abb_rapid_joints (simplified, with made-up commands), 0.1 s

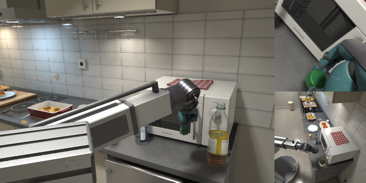R joints 76 99 116 26 -72 -47, 288 -620 159, 0 -1 -100, 85 -53 0, 28, tips 15 23 122, 24 65 123, 7 67 123, -8 28 65, -17 31 56. Torso joints 672. Camera -474 -201 565, 93 -26 -27, -28 -96 -2
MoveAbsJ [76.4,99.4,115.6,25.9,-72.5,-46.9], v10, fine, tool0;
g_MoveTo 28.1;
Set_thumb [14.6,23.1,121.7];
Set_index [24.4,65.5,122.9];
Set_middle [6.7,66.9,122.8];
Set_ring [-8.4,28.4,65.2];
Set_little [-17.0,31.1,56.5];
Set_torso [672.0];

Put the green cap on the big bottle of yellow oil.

MoveAbsJ [77.3,105.3,118.6,22.8,-75.8,-39.6], v400, fine, tool0;
g_MoveTo 13.2;
Set_thumb [18.1,50.2,111.8];
Set_index [21.5,50.4,119.0];
Set_middle [5.9,52.2,116.9];
Set_ring [-8.4,29.4,62.3];
Set_little [-16.2,31.0,57.5];
